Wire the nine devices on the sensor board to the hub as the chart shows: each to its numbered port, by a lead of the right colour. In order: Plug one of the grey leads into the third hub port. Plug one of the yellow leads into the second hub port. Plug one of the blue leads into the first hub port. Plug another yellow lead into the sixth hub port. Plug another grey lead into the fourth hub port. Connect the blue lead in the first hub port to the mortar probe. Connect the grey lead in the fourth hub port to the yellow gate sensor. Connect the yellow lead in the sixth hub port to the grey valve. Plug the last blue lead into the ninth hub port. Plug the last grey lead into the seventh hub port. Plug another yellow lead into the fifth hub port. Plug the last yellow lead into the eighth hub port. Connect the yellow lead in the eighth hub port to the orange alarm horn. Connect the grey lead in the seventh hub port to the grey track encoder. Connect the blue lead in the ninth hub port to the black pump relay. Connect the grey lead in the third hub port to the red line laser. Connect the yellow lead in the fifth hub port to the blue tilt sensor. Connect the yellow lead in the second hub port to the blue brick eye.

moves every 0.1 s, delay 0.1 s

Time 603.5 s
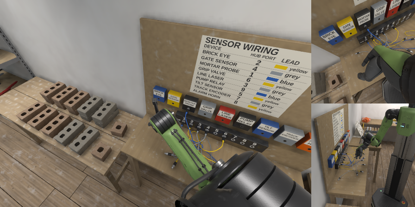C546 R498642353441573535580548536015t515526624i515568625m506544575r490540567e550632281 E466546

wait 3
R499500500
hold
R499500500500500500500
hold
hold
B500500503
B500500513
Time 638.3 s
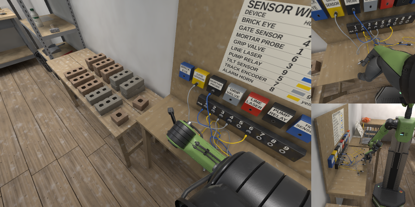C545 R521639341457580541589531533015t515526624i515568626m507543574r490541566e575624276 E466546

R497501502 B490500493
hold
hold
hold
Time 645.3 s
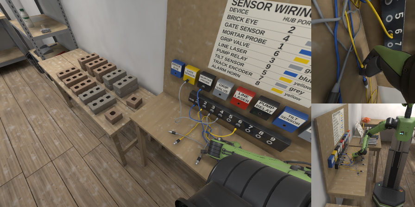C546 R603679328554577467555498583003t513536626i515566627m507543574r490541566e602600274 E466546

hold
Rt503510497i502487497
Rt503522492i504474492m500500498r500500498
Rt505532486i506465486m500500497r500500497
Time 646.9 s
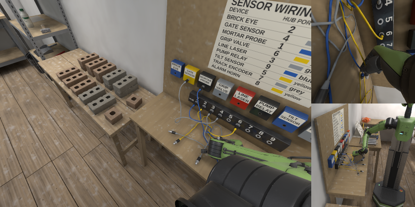C546 R603672327558575469554493584000t514547624i517556625m507544564r490543556e604596276 E466546

hold
hold
hold
Rt502507497i501492497m500499501r500500501
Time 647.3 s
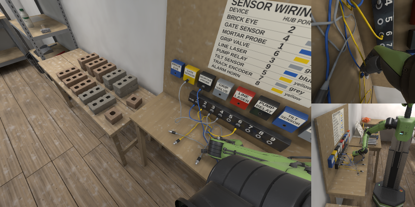C546 R603672327558575469554493584000t514547624i516556625m507545563r490543556e604596276 E466546

Rt502494500i500501499m500500502r500499505
Rt501482501i499510500m500497507
Rt501480501i499512501m499499506r500497507
Rt500485500r500498506
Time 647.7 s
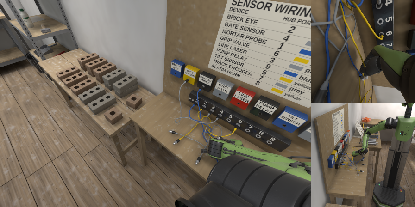C546 R603672327558575469554493584000t515541624i516558624m507544566r490542560e604596276 E466546

Rm500500502
Ri499502500m500500502
Rm500500502
Rm500500502
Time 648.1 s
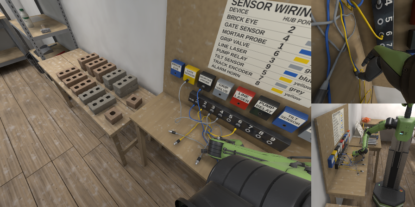C546 R603672327558575469554493584014t515526624i515567626m506543571r490540566e604596276 E466546

Rm500500502
Rm500500502
hold
hold
R497495497499503498500
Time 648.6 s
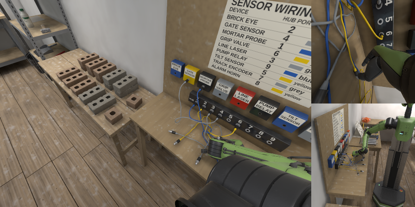C546 R603672327558575469554493584015t515526624i515568626m506543574r490540566e604596276 E466546

R494490495498506496500
R493491495497508495500
R494495495496509496500
R496499496496508497500
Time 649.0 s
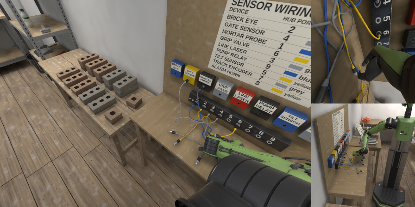C546 R601669325559571461561493579015t515526624i515568626m506543574r490540566e602599276 E466546

R497499498496506498500
hold
hold
hold
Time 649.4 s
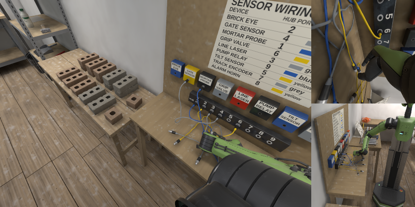C546 R599669324557568454566495575015t515526624i515568626m506543574r490540566e598604277 E466546

R506505503t500495500i500504500
R512511506
R514514506500500501500t500496500
R512515504
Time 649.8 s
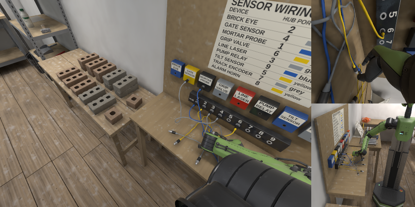C546 R603672326557568454566495575021t515522624i515572626m506543574r490540566e598604277 E466546

R509515501500501502500
R505514498500501502500
R503511498500500502500
R502508498
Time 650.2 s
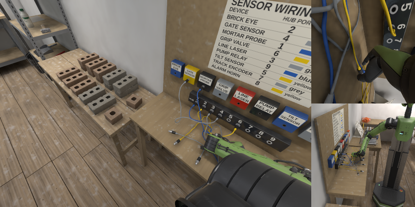C546 R606678326555569453567497574021t515521624i515572626m506543574r490540566e597606276 E466546

R501504498500500501500
hold
R501501499
Rt503499501
Rt502504501i500495500
Rt502505500i500494500
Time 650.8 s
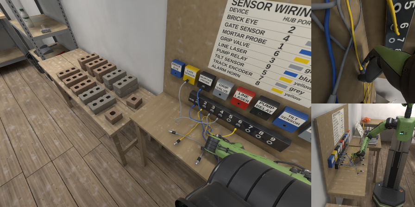C546 R607679326554569453567498574021t513522624i515573626m506543574r490540566e597606276 E466546

Rt502506500i500493500
Rt503507500i501492500
Ri501492500
Rt502506499i501491499
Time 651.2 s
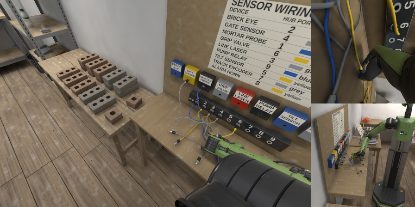C546 R607679326554569453567498574014t513527625i514568626m506543574r490540566e597606276 E466546

Rt502506499i501490499
Rt502506500i502490499
Rt501499500i501491499
Ri501489499
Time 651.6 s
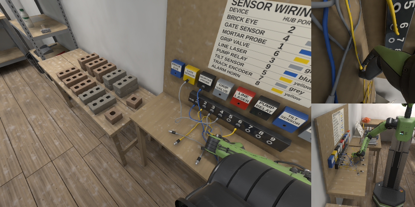C546 R607679326554569453567497574007t514531625i515563627m506543574r490540566e597606276 E466546

Ri501489499
Ri502487498
Rt501503500i501490498
Rt502514497i503482494m500500499r500501499
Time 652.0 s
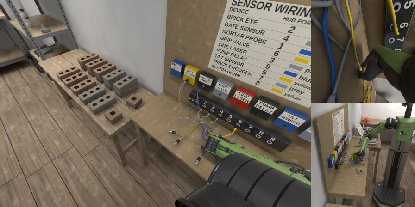C546 R607679326555569453567497574009t514526625i516558627m506543574r490540566e597606276 E466546

Rt503525492i505472488m500500497r500500497
Rt505532488i507465483
Rt505532488m500500497r500500497
R499498499500500500500m500500497r500500497
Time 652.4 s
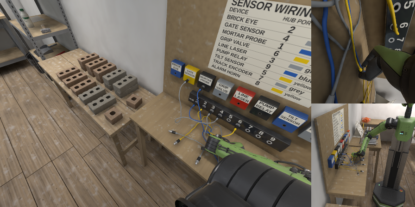C546 R607679326555569453567497574000t513536623i517547624m506543571r490540563e597606276 E466546

R499494499500500499500i505476487m500500497
R500489500501499498500t504520493i505479489m500500497r500500497
R499487500501499497500t503513496i503485493m500500497
R499487499500499497500t502510498i502487495m500500497r500501497
